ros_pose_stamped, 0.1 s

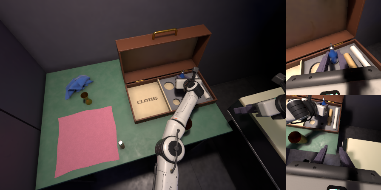R 518 -158 1021, 36 9 -93, 24 -97 0, 50. L 818 28 873, 79 -2 -61, -2 -100 0, 32. Base. Camera 253 280 1584, 53 -1 -85, -3 -100 -1
right_pose: {position: {x: 0.5179, y: -0.1580, z: 1.0207}, orientation: {x: -0.974, y: -0.120, z: -0.190, w: 0.021}}
right_gripper: {position: 0.0502}
left_pose: {position: {x: 0.8180, y: 0.0278, z: 0.8732}, orientation: {x: 0.897, y: -0.009, z: 0.443, w: 0.005}}
left_gripper: {position: 0.0324}
base: {forward: 0.0000, left: 0.0000, turn_left: 0.000}

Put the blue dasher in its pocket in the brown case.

right_pose: {position: {x: 0.5179, y: -0.1577, z: 1.0208}, orientation: {x: -0.974, y: -0.120, z: -0.190, w: 0.021}}
left_pose: {position: {x: 0.8158, y: 0.0293, z: 0.8705}, orientation: {x: 0.879, y: -0.008, z: 0.477, w: 0.007}}
left_gripper: {position: 0.0234}
